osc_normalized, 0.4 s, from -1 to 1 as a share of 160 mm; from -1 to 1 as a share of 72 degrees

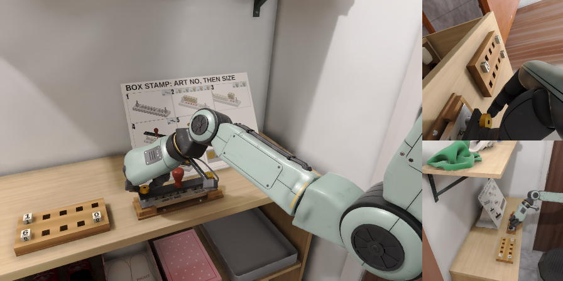R 477 410 72, 56 19 -81, -29 96 3, 10, tips 20 36 148, 21 75 150, 8 54 76, -13 52 68. Camera -139 291 508, 89 -6 -45, -6 -100 3

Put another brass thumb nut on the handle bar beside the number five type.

[-0.002, 0.002, 0.009, 0.000, 0.000, 0.000, 0.70, -0.003, -0.085, 0.011, -0.008, 0.093, 0.014, 0.000, -0.003, 0.009, 0.000, -0.003, 0.009]
